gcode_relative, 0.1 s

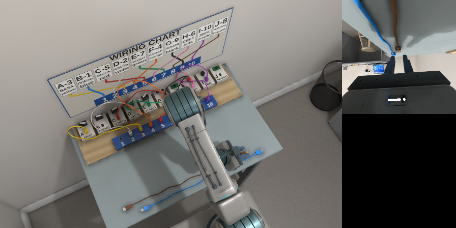R 321 -242 39, 0 -82 -57, 100 0 0, 22. Base. Camera 41 237 1358, 39 -20 -90, -44 -90 1

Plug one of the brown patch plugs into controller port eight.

G91 G1 X0.1 Y0.1 Z-6.0 A0.1 B0.0 C-0.2 S21.7
